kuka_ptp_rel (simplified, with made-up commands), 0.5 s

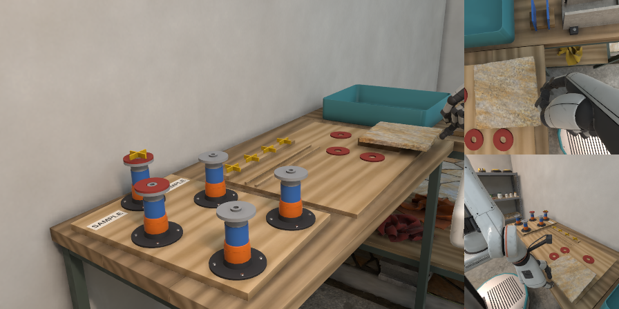R joints 82 16 120 20 51 17, 282 -435 947, 72 39 -58, -30 -57 -76, 0, tips 46 111 134, 41 156 172, 8 57 91, -14 54 84, -31 53 78. Torso joints 541. Base. Camera 151 1050 1355, 47 -81 -34, -87 -49 -4

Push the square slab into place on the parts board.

PTP_REL {A1 -2.60, A2 1.93, A3 -0.51, A4 1.88, A5 -2.59, A6 1.76}
